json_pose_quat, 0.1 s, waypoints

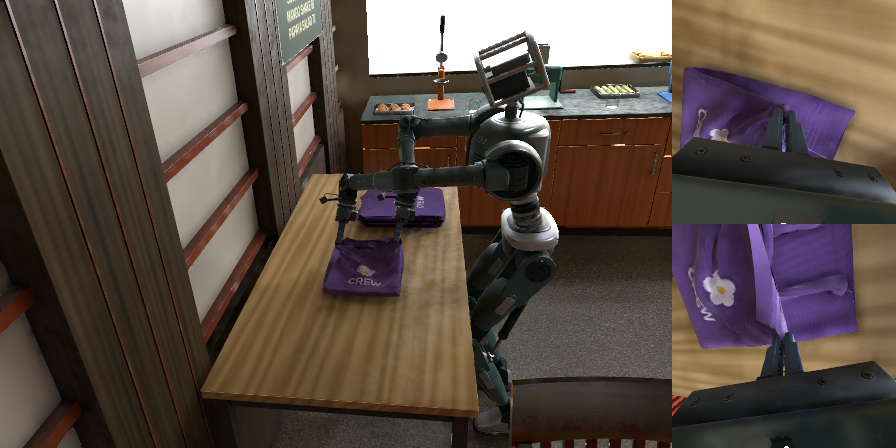R 401 91 884, 21 27 -94, 3 -96 -27, 4. L 607 96 882, 22 29 -93, 3 -96 -29, 6. Base. Camera 304 1732 1811, 17 -87 -46, -99 -15 -7
{"right": {"position": [0.401, 0.091, 0.884], "rotation": [0.139, -0.984, -0.001, -0.108], "gripper": 0.004}, "left": {"position": [0.607, 0.096, 0.882], "rotation": [0.148, -0.983, 0.003, -0.109], "gripper": 0.006}, "base": [0.000, 0.000, 0.000]}

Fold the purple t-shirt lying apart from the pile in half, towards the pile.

{"right": {"position": [0.401, 0.093, 0.884], "gripper": 0.000}, "left": {"position": [0.607, 0.098, 0.882], "rotation": [0.146, -0.983, 0.003, -0.108], "gripper": 0.005}, "base": [0.000, -0.002, 0.000]}
